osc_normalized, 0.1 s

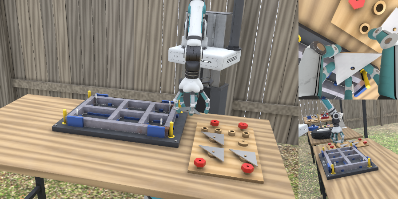R 455 208 90, -1 0 -100, 100 2 -1, 74, tips 0 -37 147, 70 -23 147, 26 36 146, -31 43 146, -35 -12 147. Base. Camera 1562 786 597, -76 -55 -35, -59 80 2

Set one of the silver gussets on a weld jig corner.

[0.017, -0.138, 0.007, 0.005, 0.004, 0.073, 0.25, 0.000, 0.000, 0.000, 0.000, 0.000, 0.000, 0.000, 0.000, 0.000, 0.000, 0.000, 0.000, 0.000, 0.000, 0.000, 0.000, 0.000, 0.000]
